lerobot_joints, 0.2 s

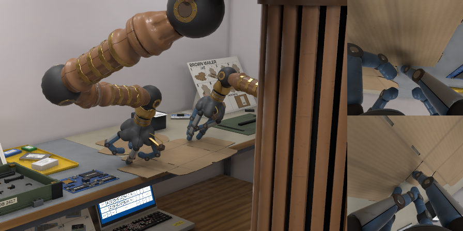R joints 41 41 -50 72 44 -76 -11, 856 -319 831, 35 26 -90, 88 24 42, 0, tips 0 26 162, 33 5 189, -1 35 190, -31 5 189. L joints 32 64 -105 96 35 -74 50, 735 66 817, 44 5 -90, -81 45 -37, 13, tips 0 -2 178, 34 0 132, 0 -34 132, -35 0 132. Torso joints 399. Base. Camera -886 924 1412, 82 -53 -23, -54 -84 1
{"right_j1.pos": 40.8, "right_j2.pos": 41.2, "right_j3.pos": -50.5, "right_j4.pos": 71.6, "right_j5.pos": 43.8, "right_j6.pos": -76.1, "right_j7.pos": -10.6, "right_grip.pos": 0, "right_thumb_x.pos": 0.0, "right_thumb_y.pos": 26.4, "right_thumb_z.pos": 161.7, "right_index_x.pos": 32.8, "right_index_y.pos": 4.9, "right_index_z.pos": 189.4, "right_middle_x.pos": -0.9, "right_middle_y.pos": 35.3, "right_middle_z.pos": 190.1, "right_ring_x.pos": -31.0, "right_ring_y.pos": 5.0, "right_ring_z.pos": 189.5, "left_j1.pos": 32.3, "left_j2.pos": 63.8, "left_j3.pos": -105.4, "left_j4.pos": 96.3, "left_j5.pos": 35.0, "left_j6.pos": -74.4, "left_j7.pos": 50.4, "left_grip.pos": 7, "left_thumb_x.pos": 0.0, "left_thumb_y.pos": -1.6, "left_thumb_z.pos": 177.8, "left_index_x.pos": 33.7, "left_index_y.pos": 0.0, "left_index_z.pos": 132.2, "left_middle_x.pos": 0.0, "left_middle_y.pos": -34.3, "left_middle_z.pos": 132.1, "left_ring_x.pos": -34.5, "left_ring_y.pos": -0.3, "left_ring_z.pos": 132.1, "t1.pos": 399.2, "forward.pos": 0.0, "left.pos": 0.0, "turn_left.pos": 0.0}

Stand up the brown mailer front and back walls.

{"right_j1.pos": 43.7, "right_j2.pos": 38.5, "right_j3.pos": -50.7, "right_j4.pos": 75.6, "right_j5.pos": 42.5, "right_j6.pos": -78.3, "right_j7.pos": -9.4, "right_grip.pos": 0, "right_thumb_x.pos": 0.0, "right_thumb_y.pos": 28.0, "right_thumb_z.pos": 159.6, "right_index_x.pos": 32.4, "right_index_y.pos": 4.9, "right_index_z.pos": 189.3, "right_middle_x.pos": -0.9, "right_middle_y.pos": 33.3, "right_middle_z.pos": 189.6, "right_ring_x.pos": -35.1, "right_ring_y.pos": -2.7, "right_ring_z.pos": 190.5, "left_j1.pos": 32.5, "left_j2.pos": 63.5, "left_j3.pos": -106.0, "left_j4.pos": 97.8, "left_j5.pos": 34.3, "left_j6.pos": -74.7, "left_j7.pos": 50.3, "left_grip.pos": 10, "left_thumb_x.pos": 0.0, "left_thumb_y.pos": 4.9, "left_thumb_z.pos": 181.3, "left_index_x.pos": 33.8, "left_index_y.pos": 0.0, "left_index_z.pos": 132.1, "left_middle_x.pos": 0.0, "left_middle_y.pos": -34.6, "left_middle_z.pos": 132.2, "left_ring_x.pos": -34.5, "left_ring_y.pos": -0.5, "left_ring_z.pos": 131.8, "t1.pos": 398.9, "forward.pos": -0.1, "left.pos": 0.1, "turn_left.pos": 0.0}
